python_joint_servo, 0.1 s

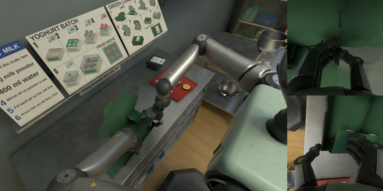R joints 93 26 -111 116 -63 -20 156, 470 -59 92, 25 13 -96, 90 34 28, 69, tips 0 -46 145, 23 42 142, 0 40 143, -23 40 145. L joints 88 31 -122 112 -46 -49 69, 547 128 42, 60 -3 -80, 4 100 0, 0, tips 0 11 145, 23 -10 148, 0 -5 147, -23 -2 145. Torso joints 762. Base. Camera 174 314 886, 44 -49 -76, -77 -63 -4
right.servo_j([1.620, 0.462, -1.930, 2.027, -1.104, -0.351, 2.716])
right.gripper.move(0.069)
right.move_thumb(0.000, -0.046, 0.145)
right.move_index(0.023, 0.042, 0.142)
right.move_middle(0.000, 0.040, 0.143)
right.move_ring(-0.023, 0.040, 0.145)
left.servo_j([1.530, 0.541, -2.135, 1.956, -0.801, -0.848, 1.196])
left.gripper.move(0.000)
left.move_thumb(0.000, 0.011, 0.145)
left.move_index(0.023, -0.010, 0.148)
left.move_middle(0.000, -0.005, 0.147)
left.move_ring(-0.023, -0.002, 0.145)
torso.move(0.762)
base.move(0.000, 0.000, 0.000)

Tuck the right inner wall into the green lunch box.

right.servo_j([1.608, 0.484, -1.941, 2.088, -1.082, -0.461, 2.716])
right.gripper.move(0.045)
right.move_thumb(0.000, -0.029, 0.143)
right.move_index(0.023, 0.036, 0.146)
right.move_middle(0.000, 0.034, 0.146)
right.move_ring(-0.023, 0.034, 0.145)
left.servo_j([1.535, 0.547, -2.133, 1.964, -0.804, -0.842, 1.199])
left.move_thumb(0.000, -0.006, 0.137)
left.move_index(0.023, 0.004, 0.142)
left.move_middle(0.000, 0.001, 0.144)
left.move_ring(-0.023, 0.002, 0.143)
torso.move(0.760)
base.move(0.000, 0.000, 0.001)
